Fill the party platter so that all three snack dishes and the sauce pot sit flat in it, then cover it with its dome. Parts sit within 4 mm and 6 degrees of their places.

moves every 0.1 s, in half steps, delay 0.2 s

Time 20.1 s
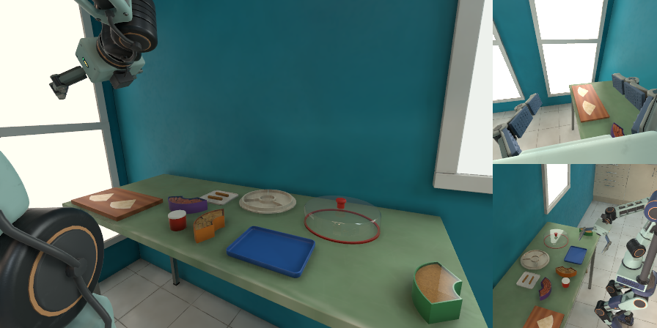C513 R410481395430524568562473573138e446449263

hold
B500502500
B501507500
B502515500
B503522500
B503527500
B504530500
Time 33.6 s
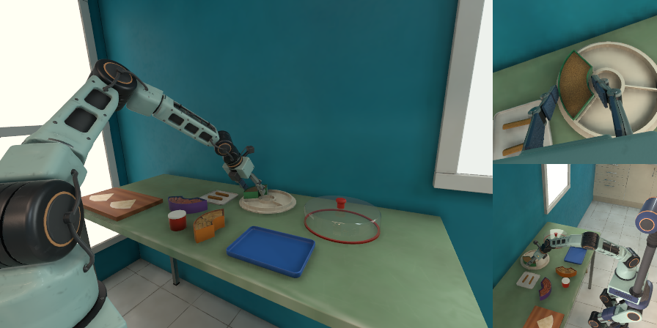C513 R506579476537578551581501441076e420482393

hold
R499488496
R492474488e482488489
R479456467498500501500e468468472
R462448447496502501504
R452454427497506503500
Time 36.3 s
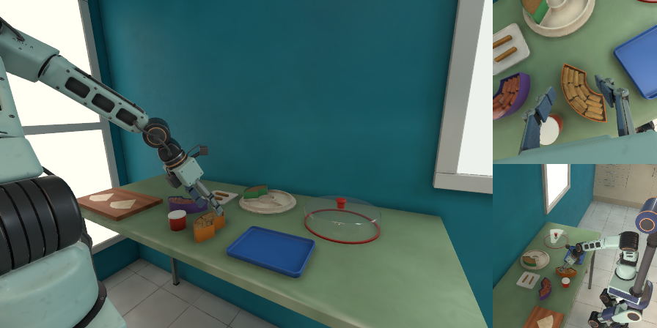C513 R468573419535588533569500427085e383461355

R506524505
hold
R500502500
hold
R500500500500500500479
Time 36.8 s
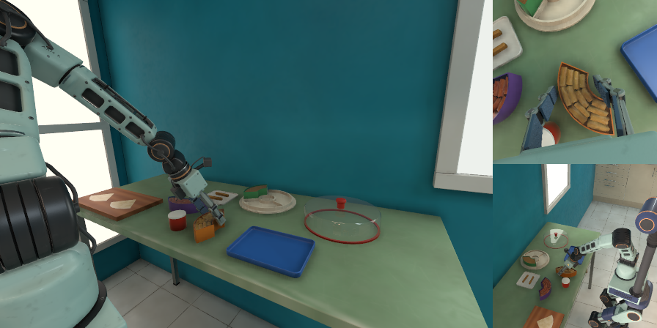C513 R469581421535587533569500427078e390461361

R500502500
hold
hold
hold
R500500500498500501494
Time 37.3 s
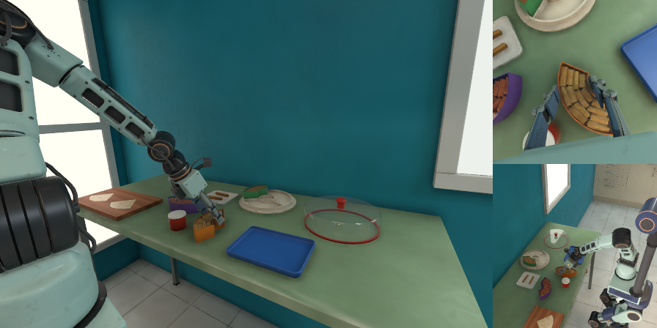C513 R469581421535587533569500427061e390461361

hold
hold
R500490500
R503474501500498500500
R512446511500492500500
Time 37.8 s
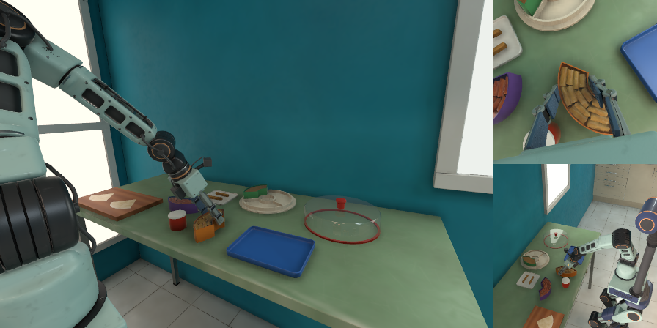C513 R469581421535588533569500427061e390461361

R524426522500484500500
R533436531500468500500
R539458538500452500500
R544476540501444502500
R545482542503444501500
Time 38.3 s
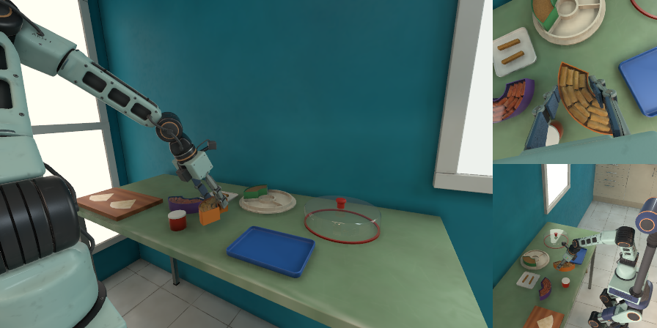C513 R473568425530588537578499437061e392458356

R543486543504446499500
R543492543502444499500
R543498543502444499500
R547500542502444499500
R544498540503446501500
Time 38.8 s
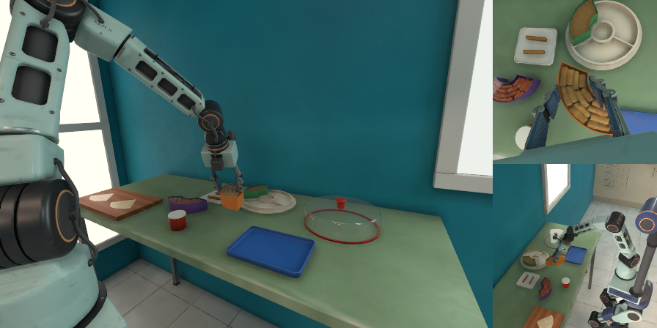C513 R485563436508588547599500484061e419454362

R544500540503444501500e572554561
R544500540502444499500
R545500542502446499500
R547502544502450499500
R547506542502458499500
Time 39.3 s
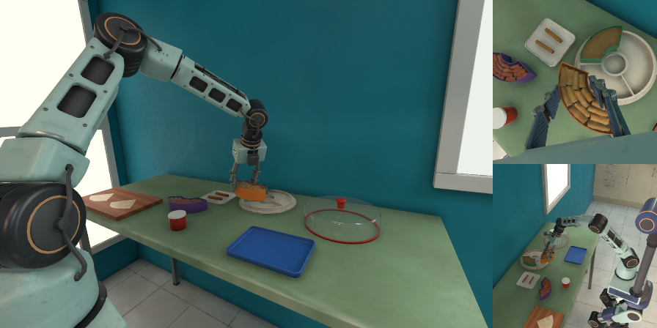C513 R497563447482588544593500536061e438467378

R535508531502472499500
R521508519
R507506510
R501508504502500499500
R500506500
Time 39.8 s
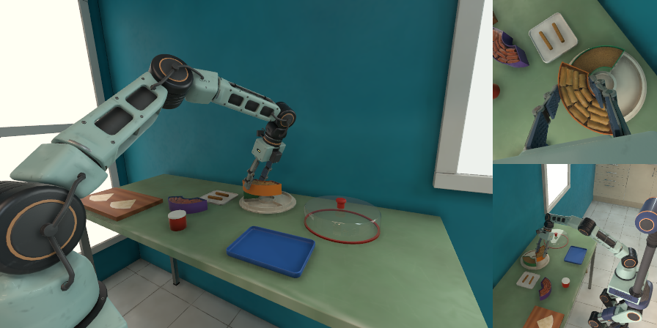C513 R508565456469588536577501564061e456483386

hold
hold
hold
R499510498
R499524498497502499500
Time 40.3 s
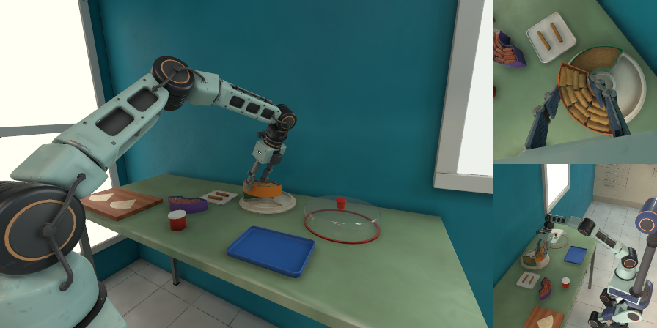C513 R508566456469588537577500564061e457483386

R499538498
R499544498
R499542498
R500530500e499514511
R500522500
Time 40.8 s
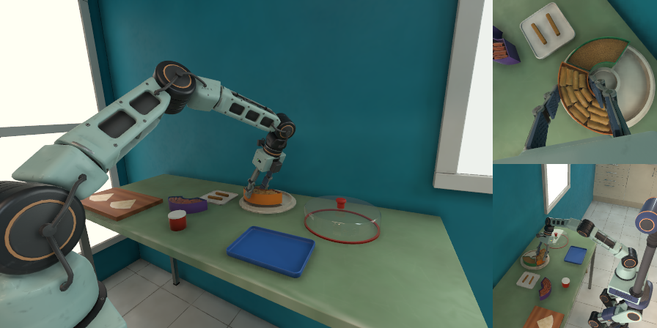C513 R508575456470588536577501564061e457486388

R500516500
hold
hold
R500502500500500500514
hold
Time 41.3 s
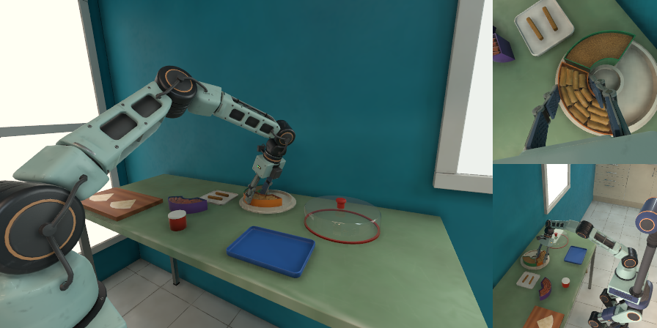C513 R508579456470588536577500564061e457488389

hold
hold
hold
hold
R501486497
R498472494
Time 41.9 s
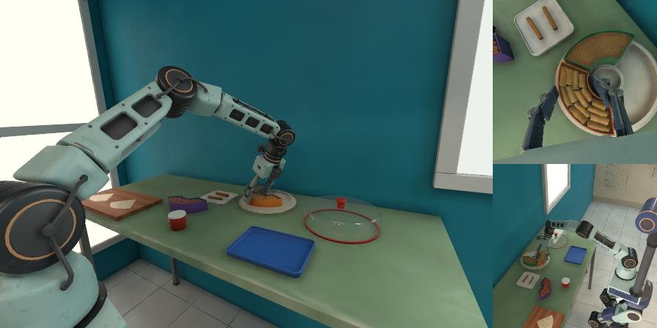C513 R508579456470588536577500564075e457488389

R474452491500498494500
R443442493502496487503
R413452498503492470500
R399476500500488454506
R390492503491486446500e342442464
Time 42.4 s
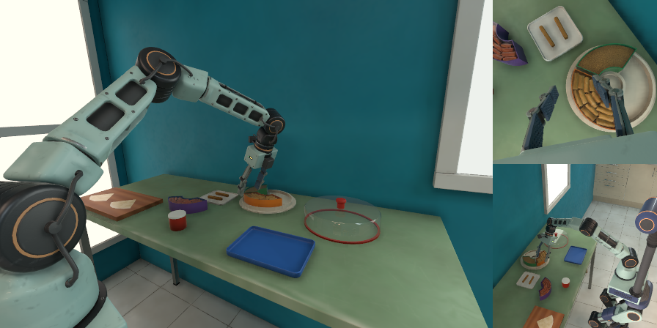C513 R500569455476589538576493565077e450479386

R394500502485486446500e344472472
R399502505477484448500e352502484
R397502507472482450505e352530497
R397502507465484455500
R397502505458486461500
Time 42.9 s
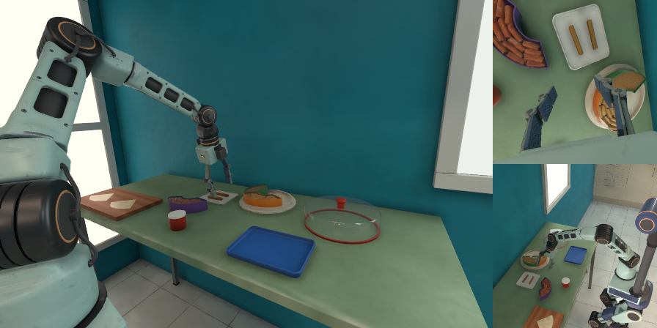C513 R472567456515595526556470577083e410466377

R397500505454486466500
R394502504452486473500
R396508504455488483500
R409512504464490493500
R435516502479494498500
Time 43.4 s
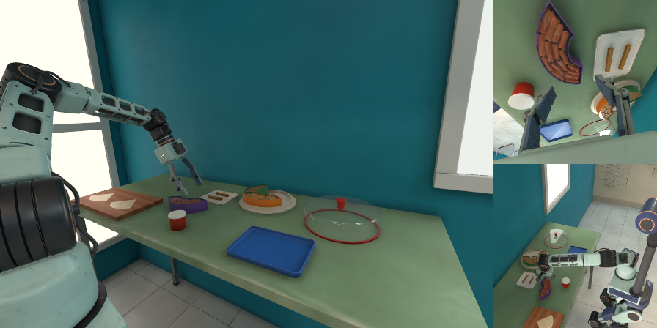C513 R444567457544590494537489592086e381484381

R468516500492500501500
R489510499
hold
R500502500
hold
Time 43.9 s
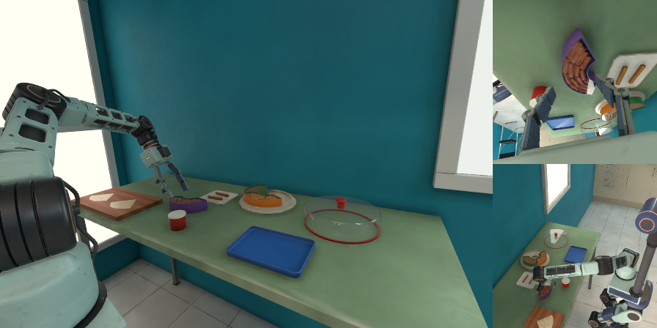C513 R432569458546587483534500594086e378494385

hold
hold
R509514501
R516528503502500499500
R517538501
R514540498502500499492
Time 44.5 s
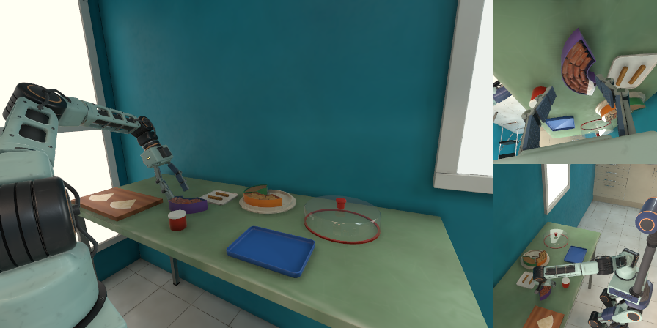C513 R432571458546587483534500594086e379494386

R511534496e491518505
R508522498e493514504
R504510499
R500504500
hold
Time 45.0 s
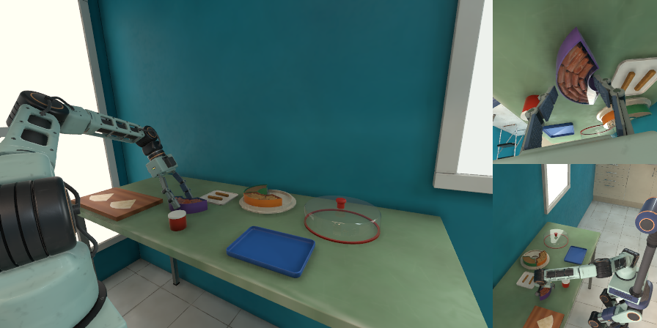C513 R436579458546587484534499594078e378498387

R498500501500500500479
hold
hold
hold
hold
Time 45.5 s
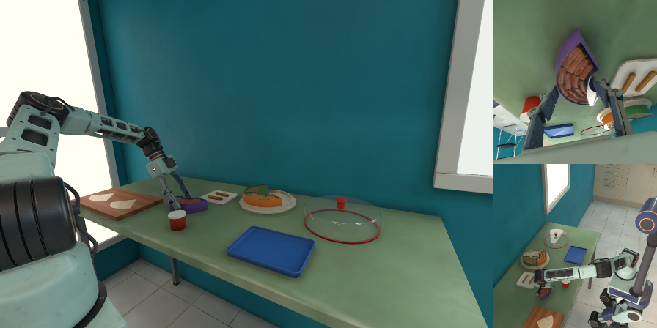C513 R436580458546587484534499594068e378498387

hold
R500486500500500500495
R504468501
R520442502500494500500
R542424506500488500500
R566434509500472500500
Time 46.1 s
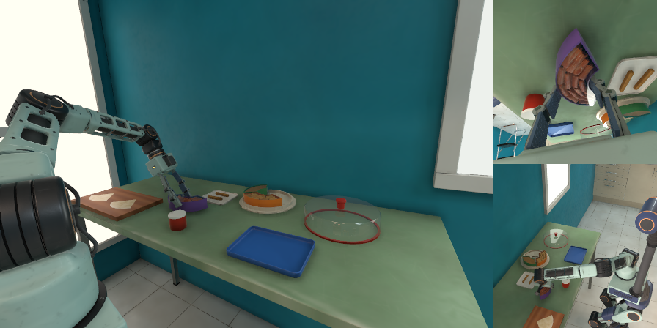C513 R436577458546587484534499594060e378496387

R586456513500454500500
R588476512500444500500
R583488511499444498500
R581496512499444498500
R581500512500442500500
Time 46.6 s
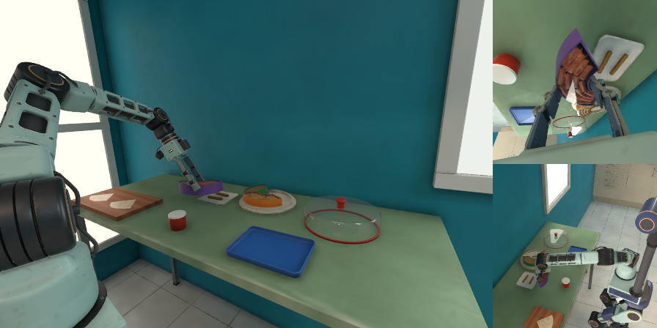C513 R454563460548588499503500600060e385482382

R583498511500442500500
R583498511500442500500
R580500513501442502500
R581500512501442502500
R581498510501444502500
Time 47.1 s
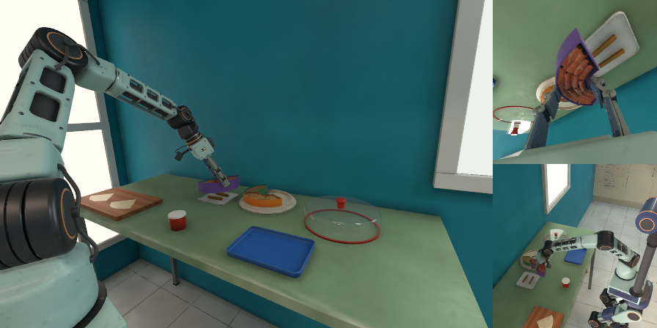C513 R477563463543587523451501587060e403468378

R579498511502444499500
R580498513502442499500
R581498512501442502500
R583498511501442502500e620526489
R581498512503442501500e611540494
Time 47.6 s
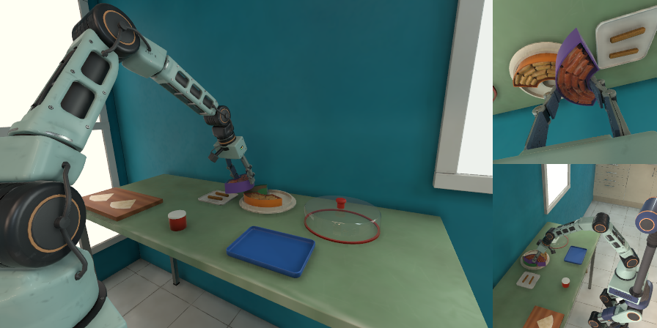C513 R498563466525588541413501550060e436462373

R580498513503442501500
R583500511503442501500
R588502512502452499500
R587506510502464499500
R563508507502478499500
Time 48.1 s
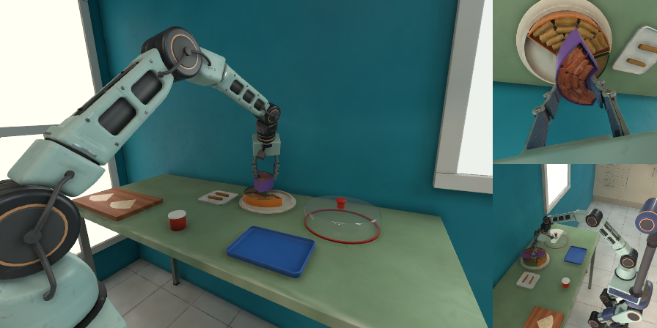C513 R521562469499588547400500498060e467475373

R537512503
R514508504
R505508503
hold
R500502500
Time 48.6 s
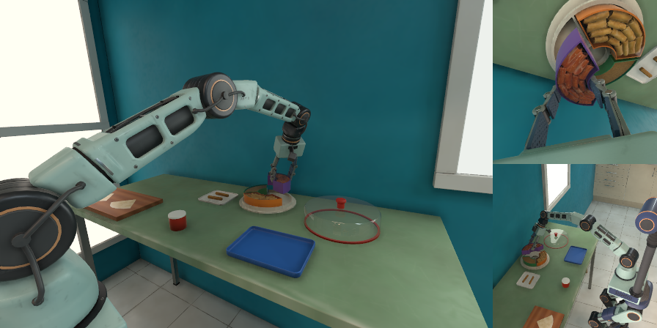C513 R535565470490588547402500480060e481492376

hold
hold
R500512500
R499524498
R499538498
R499542498
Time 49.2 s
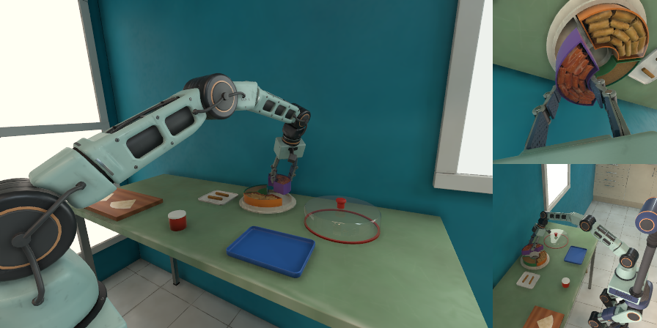C513 R535567470491588547402500480060e481493376

R502540499
R502530499
R500522500
R498514501
R500506500
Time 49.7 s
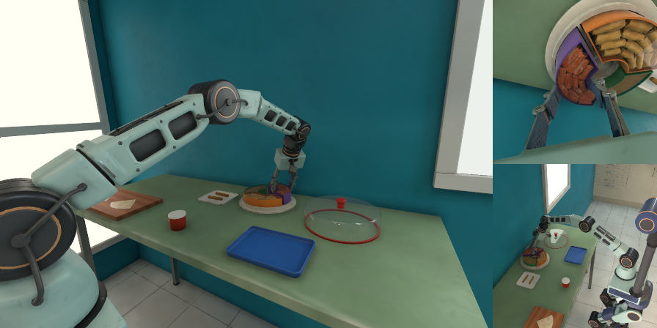C513 R536577470491588547402500480060e482496377

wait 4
R502502499
hold
hold
R500502500500500500514
hold
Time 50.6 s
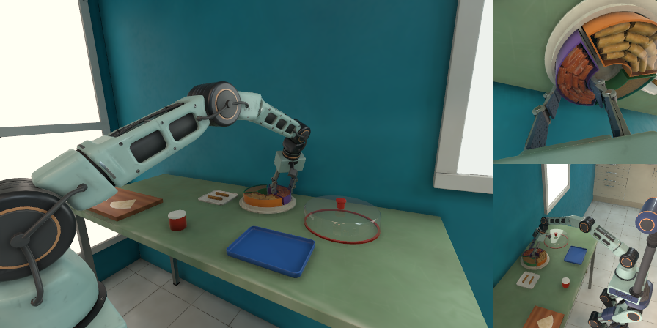C513 R536579470491588547402500480060e482496377

hold
hold
R500500500
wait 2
R501488497
R499470490
R486444475499506504500
